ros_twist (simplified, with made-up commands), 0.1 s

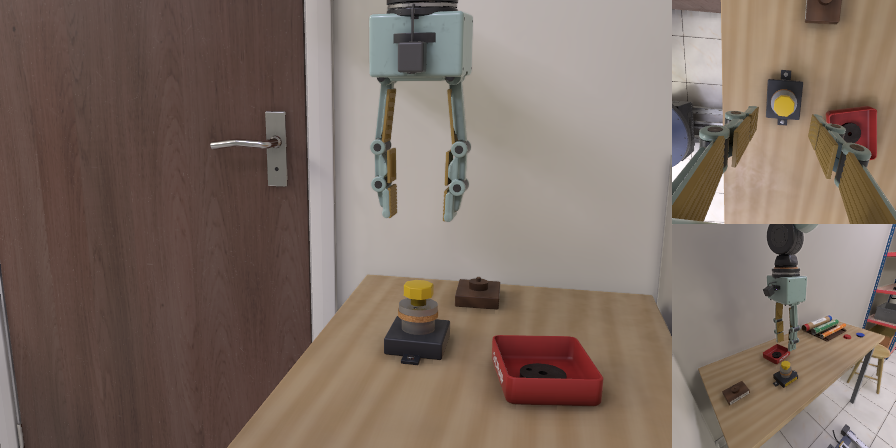R 793 368 210, 0 0 -100, 100 -7 0, 70. Camera 938 -532 391, -27 93 -23, 96 28 -1

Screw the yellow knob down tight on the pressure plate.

finished: true
